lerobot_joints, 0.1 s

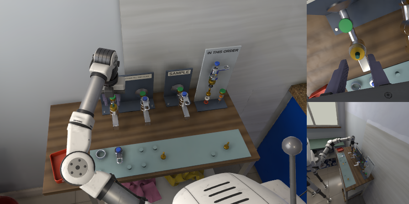R joints -50 109 75 79 73 108 164, 784 72 137, -1 0 -100, -31 -95 1, 37. Torso joints 622. Base. Camera 115 164 924, 60 -24 -76, -34 -94 3
{"j1.pos": -49.7, "j2.pos": 109.0, "j3.pos": 75.2, "j4.pos": 78.7, "j5.pos": 73.0, "j6.pos": 107.6, "j7.pos": 163.9, "grip.pos": 33, "t1.pos": 621.9, "forward.pos": 0.0, "left.pos": 0.0, "turn_left.pos": 0.0}

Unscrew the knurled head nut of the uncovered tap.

{"j1.pos": -49.5, "j2.pos": 107.7, "j3.pos": 76.1, "j4.pos": 79.5, "j5.pos": 74.1, "j6.pos": 106.1, "j7.pos": 164.0, "grip.pos": 33, "t1.pos": 621.9, "forward.pos": 0.0, "left.pos": 0.0, "turn_left.pos": 0.0}
